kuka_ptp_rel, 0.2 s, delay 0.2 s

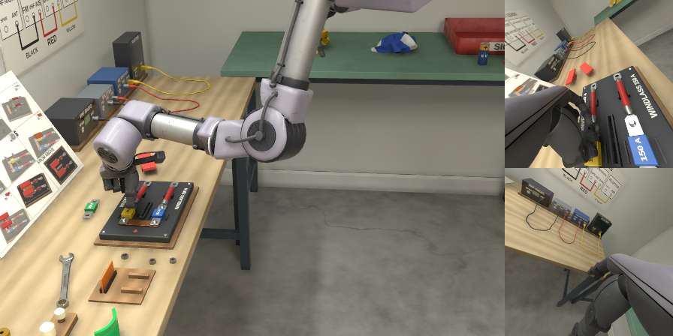R joints -26 60 114 34 -44 31, 407 -474 183, 0 0 -100, 100 0 0, 96, tips 15 -12 123, 26 105 124, 5 106 125, -16 106 122, -40 102 103. L joints 2 19 89 45 -66 -50, 452 321 36, -1 2 -100, -72 70 2, 2, tips 15 -33 108, 22 -55 109, 5 -45 63, -12 -43 55, -28 -40 51. Torso joints 638. Base. Camera -372 1160 704, 46 -76 -46, -86 -50 -3

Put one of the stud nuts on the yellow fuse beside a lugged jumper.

R: PTP_REL {A1 0.11, A2 -0.07, A3 -0.03, A4 0.04, A5 -0.07, A6 -0.11}
L: PTP_REL {A1 9.71, A2 -3.38, A3 -13.00, A4 -5.75, A5 -13.98, A6 -24.83}
L: GRIP(0.0)
